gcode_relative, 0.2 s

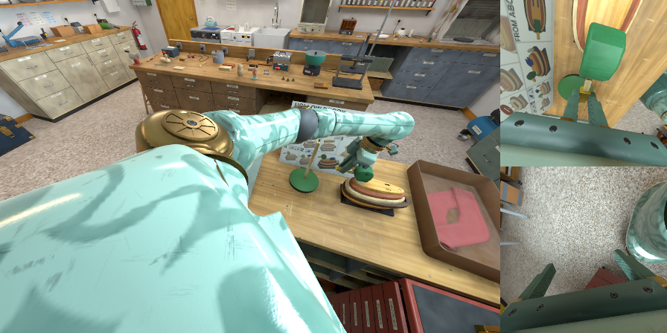R 16 -340 734, -37 -26 -89, 9 94 -31, 110. L 546 341 999, -21 17 -96, -63 -78 0, 17. Base. Head 69 48. Camera 62 73 1482, 24 62 -75, 93 -36 0

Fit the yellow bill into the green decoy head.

T2 G91 G1 X1.2 Y-1.4 Z0.7 A-0.1 B-0.2 C0.0 S0.0
